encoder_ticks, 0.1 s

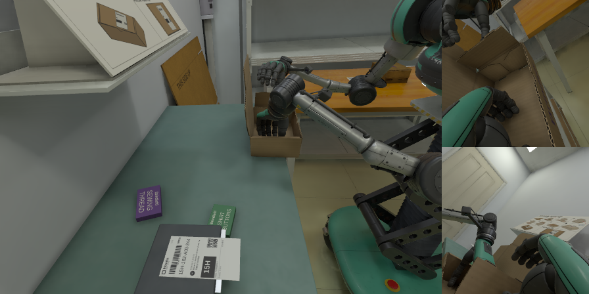R joints 23 19 4 100 105 -71 -67, 521 -119 934, 29 79 -54, 17 51 84, 50, tips 13 15 124, 21 80 125, 4 80 125, -13 81 122, -28 83 109. L joints 48 16 -33 92 59 -86 -39, 517 14 817, 0 0 -100, -18 98 0, 52, tips 15 -13 124, 21 -79 125, 4 -80 125, -13 -81 122, -27 -83 109. Torso joints 196. Base. Camera 604 647 1201, 11 -84 -54, -99 -9 -7
2307,2262,2098,3190,3247,1241,1280,50,13,15,124,21,80,125,4,80,125,-13,81,122,-28,83,109,2590,2231,1675,3097,2721,1065,1605,52,15,-13,124,21,-79,125,4,-80,125,-13,-81,122,-27,-83,109,196,0,0,2048

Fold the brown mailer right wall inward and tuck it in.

2316,2247,2066,3163,3254,1214,1252,49,15,16,124,21,80,125,4,80,125,-13,81,122,-27,83,110,2583,2231,1674,3090,2720,1071,1600,56,18,-11,125,21,-80,126,3,-83,126,-13,-81,122,-27,-83,109,195,0,0,2048
